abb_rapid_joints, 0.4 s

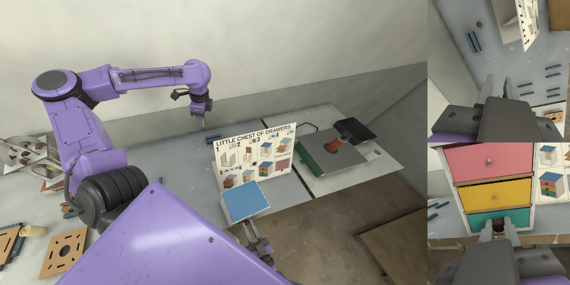R joints 38 42 51 98 97 -77 159, 256 -46 32, 58 82 0, 82 -57 6, 24. L joints 137 71 47 117 -44 -103 4, 438 320 326, 1 0 -100, -93 -37 -1, 24. Torso joints 826. Base. Camera 110 40 771, 48 32 -81, 55 -83 0
T_ROB_R: MoveAbsJ [38.4,42.1,51.5,98.1,97.3,-77.3,159.5], vmax, fine, tool0;
T_ROB_R: g_MoveTo 23.6;
T_ROB_L: MoveAbsJ [137.3,71.0,46.8,117.2,-44.5,-103.3,4.0], vmax, fine, tool0;
T_ROB_L: g_MoveTo 23.7;
Set_torso [825.7];
Set_base [0.0,0.0,0.0];

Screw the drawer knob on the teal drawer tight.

T_ROB_R: MoveAbsJ [40.3,41.0,49.0,98.2,99.4,-79.2,113.9], vmax, fine, tool0;
T_ROB_R: g_MoveTo 38.6;
T_ROB_L: MoveAbsJ [137.4,71.0,46.8,117.2,-44.4,-103.4,4.1], vmax, fine, tool0;
